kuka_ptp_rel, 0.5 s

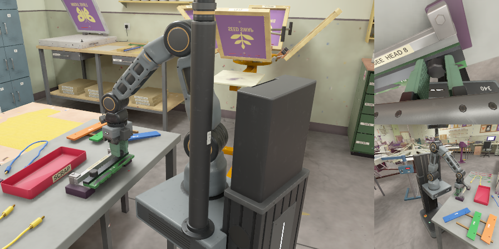R joints -20 7 130 0 43 -168, 371 113 72, 0 0 -100, 13 -99 0, 27. Torso joints 461. Base. Camera -509 685 586, 64 -67 -37, -72 -69 1

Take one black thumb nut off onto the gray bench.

PTP_REL {A1 -0.14, A2 -0.46, A3 -0.16, A4 -0.21, A5 0.68, A6 29.31}
GRIP(32.8)
